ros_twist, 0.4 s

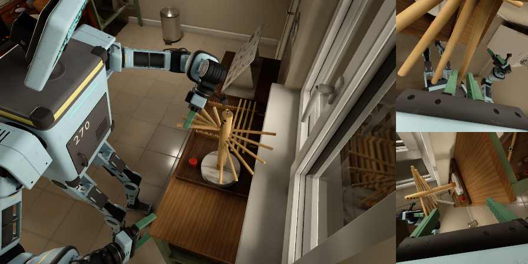R 404 -249 958, 42 83 -37, -17 -33 -93, 110. L 441 96 1127, -30 -51 -80, 12 -86 50, 22. Base. Camera 642 -460 1815, -17 60 -78, 96 27 -1

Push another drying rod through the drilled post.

right_twist: {linear: {x: 0.000, y: 0.000, z: 0.000}, angular: {x: 0.00, y: 0.00, z: 0.00}}
right_gripper: {position: 0.110}
left_twist: {linear: {x: 0.006, y: 0.015, z: 0.023}, angular: {x: 0.00, y: -0.01, z: 0.02}}
left_gripper: {position: 0.022}
cmd_vel: {linear: {x: 0.000, y: 0.000}, angular: {z: 0.000}}
